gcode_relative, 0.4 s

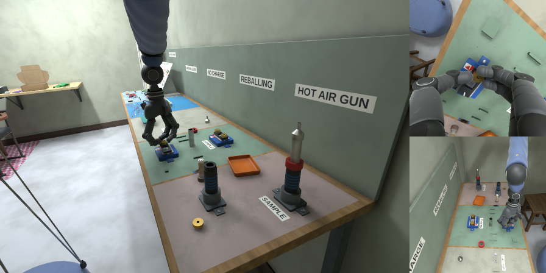R 677 -96 41, 0 0 -100, 92 40 0, 12, tips 0 -21 158, 15 7 157, -15 21 162. Base. Camera 465 -853 383, 43 81 -39, 87 -49 -6

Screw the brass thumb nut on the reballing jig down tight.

G91 G1 X0.0 Y-0.2 Z-0.4 A0.0 B0.0 C0.0 S32.0
M100 (thumb) 0.0 -3.6 1.0
M100 (index) 0.0 20.7 2.4
M100 (middle) 0.0 2.4 -1.0
